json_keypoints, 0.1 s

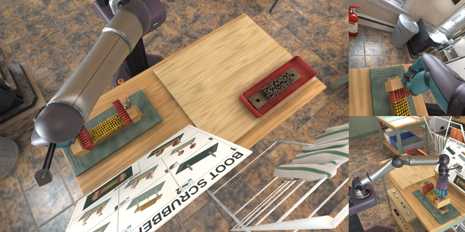R 526 -467 145, 0 -1 -100, -64 -77 1, 0, tips 7 31 122, 19 35 119, 5 56 128, -13 59 125, -29 88 110. Base. Camera 782 -243 660, -26 19 -95, 57 82 1
{"arm": {"points": [525.9, -465.5, 265.0, 532.2, -458.8, 145.0, 519.4, -474.3, 145.1], "thumb": [6.8, 31.1, 121.6], "index": [19.4, 35.2, 119.2], "middle": [4.9, 56.2, 128.4], "ring": [-13.1, 59.2, 124.5], "little": [-28.8, 87.5, 109.8]}, "base": [0.0, 0.0, 0.000]}

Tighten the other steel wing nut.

{"arm": {"points": [518.9, -460.7, 296.6, 531.9, -443.1, 176.6, 505.5, -478.1, 176.6], "thumb": [10.8, 16.1, 122.6], "index": [21.4, 59.2, 121.2], "middle": [5.9, 71.2, 126.4], "ring": [-13.1, 74.2, 122.5], "little": [-29.8, 98.5, 105.8]}, "base": [-0.1, 0.2, 0.000]}
